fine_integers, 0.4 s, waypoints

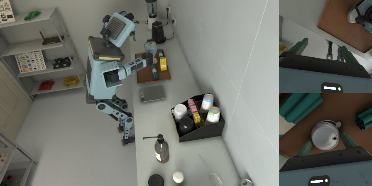R 510 117 17, 0 0 -100, -57 -82 0, 90. L 380 282 247, 0 -1 -100, 1 -100 1, 110. Base. Camera 2 -1464 1165, 13 71 -69, 94 -32 -15
51024,11654,1693,29961,-9426,-70,9045,37975,28216,24738,31352,139,-8,10958,0,0,0

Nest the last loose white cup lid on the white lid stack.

51025,11654,1894,29964,-9426,-63,8737,37976,28229,24716,31351,138,-8,10958,-5,-18,-1
